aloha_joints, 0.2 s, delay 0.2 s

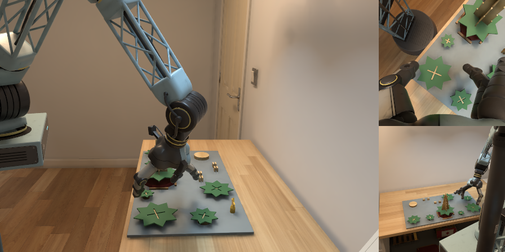R joints 51 35 15 113 7 55 -62, 484 -260 108, -15 43 -89, 94 33 1, 108, tips 0 -68 176, 30 124 157, 0 63 178, -30 124 157. Torso joints 553. Camera 265 -1040 529, 36 89 -29, 93 -37 3
[0.893, 0.614, 0.262, 1.980, 0.130, 0.963, -1.086, 0.71, 0.000, -0.068, 0.176, 0.030, 0.124, 0.157, 0.000, 0.063, 0.178, -0.030, 0.124, 0.157, 0.553]

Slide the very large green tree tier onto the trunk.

[0.912, 0.662, 0.237, 1.942, 0.077, 0.963, -1.138, 0.70, 0.000, -0.066, 0.176, 0.030, 0.124, 0.157, 0.000, 0.064, 0.178, -0.030, 0.125, 0.156, 0.553]
